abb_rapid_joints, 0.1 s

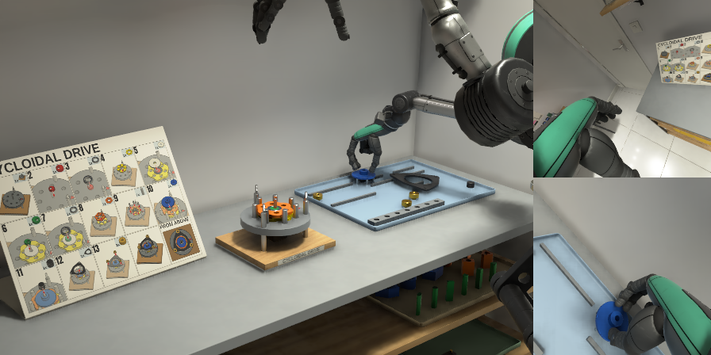R joints -16 43 43 75 46 -53 -3, 306 -724 848, 1 -1 -100, 78 -63 2, 32, tips 15 23 124, 24 71 125, 6 71 125, -10 40 66, -21 39 59. L joints 98 27 -38 79 52 -115 30, 540 188 1366, 0 1 -100, -100 0 0, 96, tips 15 12 123, 21 -106 124, 4 -106 125, -13 -107 122, -28 -104 102. Torso joints 329. Base. Camera 624 1385 1572, -2 -94 -34, -100 3 0
T_ROB_R: MoveAbsJ [-16.2,43.2,43.2,74.9,45.8,-53.2,-3.3], vmax, fine, tool0;
T_ROB_R: g_MoveTo 32.4;
T_ROB_R: Set_thumb [15.2,23.4,124.0];
T_ROB_R: Set_index [23.6,70.5,125.0];
T_ROB_R: Set_middle [6.1,71.0,125.1];
T_ROB_R: Set_ring [-9.6,40.1,65.9];
T_ROB_R: Set_little [-21.4,39.4,59.2];
T_ROB_L: MoveAbsJ [97.8,26.9,-38.4,79.4,51.8,-115.1,30.3], vmax, fine, tool0;
T_ROB_L: g_MoveTo 96.0;
T_ROB_L: Set_thumb [15.1,12.0,123.1];
T_ROB_L: Set_index [21.1,-105.7,124.2];
T_ROB_L: Set_middle [4.0,-106.2,125.3];
T_ROB_L: Set_ring [-12.5,-106.9,121.5];
T_ROB_L: Set_little [-28.1,-104.4,102.2];
Set_torso [329.0];
Set_base [0.0,0.0,0.0];

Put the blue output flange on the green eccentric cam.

T_ROB_R: MoveAbsJ [-16.1,43.0,43.1,74.5,45.8,-52.9,-3.5], vmax, fine, tool0;
T_ROB_R: g_MoveTo 32.6;
T_ROB_R: Set_thumb [15.3,24.0,124.1];
T_ROB_R: Set_index [23.2,70.2,125.0];
T_ROB_R: Set_middle [6.1,70.4,125.1];
T_ROB_R: Set_ring [-9.7,39.6,66.1];
T_ROB_R: Set_little [-21.0,39.6,59.4];
